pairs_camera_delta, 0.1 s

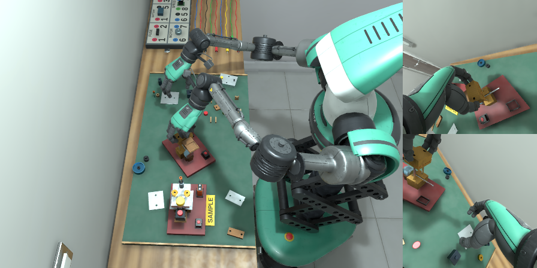R -89 -169 1372, 0 56 83, -88 40 -27, 63, tips 15 8 125, 24 86 125, 6 85 125, -10 40 66, -22 39 59. L -63 0 1224, 4 61 79, 83 -46 32, 51, tips 15 -12 124, 24 -78 125, 7 -79 125, -10 -42 56, -22 -42 51. Base. Camera 1157, 0 -57 -82

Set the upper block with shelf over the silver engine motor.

R: position x=+0 y=+0 z=+0 grip=+1 thumb thumb_x=+0 thumb_y=+0 thumb_z=+0 index index_x=+0 index_y=+0 index_z=+0 middle middle_x=+0 middle_y=+0 middle_z=+0 little little_x=+0 little_y=+0 little_z=+0 | L: position x=+1 y=+12 z=+17 grip=-15 thumb thumb_x=+1 thumb_y=-17 thumb_z=-2 index index_x=-1 index_y=+10 index_z=-1 middle middle_x=+0 middle_y=+8 middle_z=-2 ring ring_x=+0 ring_y=+1 ring_z=+1 little little_x=+0 little_y=+0 little_z=+0 | base forward=+0 left=+0 turn_left=+0.0
